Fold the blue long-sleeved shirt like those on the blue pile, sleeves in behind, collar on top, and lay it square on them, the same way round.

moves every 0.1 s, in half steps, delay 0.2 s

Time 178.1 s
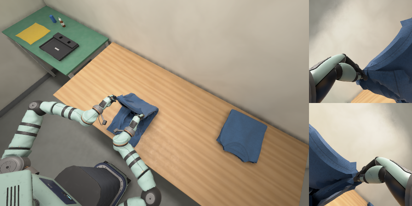C565 R480703319537573557541432561000t511543603i518536603m502546609e497680219 L437703348538573556460568439000t509457603i517469601m502452609e337681324

R477532461504500497500e503524490 L474532463504500497500t509471482i498513491m503522488
R479534461504500497500t507532480i496481488m503479488e501524492 L476534465504500497500t508474485i498511493m502520489
R478536463504502497500t506529484i497483490m503480489 L476536465504500497500t507481491i499507496m502518491
R478540463502502496500t505522489i498488493m502483491 L476538463504500497500t506487494i499504498m502516492
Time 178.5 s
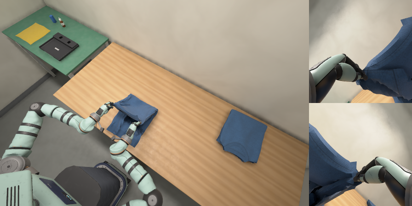C565 R476710311539571559539429559000t511543603i518536603m502546609e499686215 L432710341540571559461571441000t509457603i517469601m502452609e334686324

R480540465502500496500t504516493i498491495m503485492 L478538465504500498500
R480540467504500497500 L480540469504500498500e498536496
R482540470504500497500e497534494 L481542472504498497500e501536494
R483542472504500498500m504486493e497532494 L483542472504500497500e501538492
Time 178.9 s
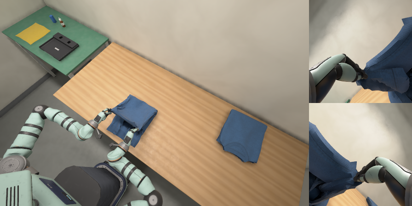C565 R472719304541568561538426556000t511542604i518537603m502546609e499694213 L427718334541568561462573444000t509457603i518466603m502452609e332694324

R483544474504500498500e495536493 L483544474504500498500e499538492
R485546476504500497500e493538495 L485546476504500498500e499540492
R487546478e493536495 L487546476504500498500e501538490
R489548478502500498500e491536495 L487546478502500498500e501536490
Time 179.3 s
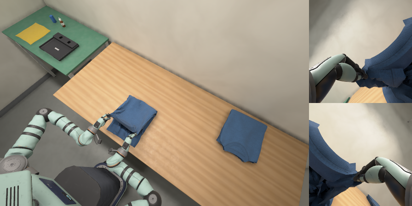C565 R468730297542564564536424553000t511542604i518537603m504546609e498703211 L423730327543565563464576446000t510457603i518466603m501455608e331703322

R488546480502500498500e491532495 L490546483502500498500e501534488
R490540485502500498500e490528497 L492542485502500498500e501530488
R493532489502500498500e492522497 L492532487502500498500e503522492
R495522491e494516499 L495520491502500498500
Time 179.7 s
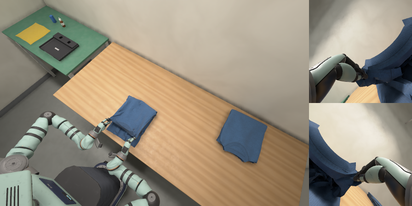C565 R466741293543562565535422552000t512542604i518537603m504547609e497711209 L421741323543563565465578448000t510457603i518466603m501455608e331711320

L497510496
R498500498
hold
hold
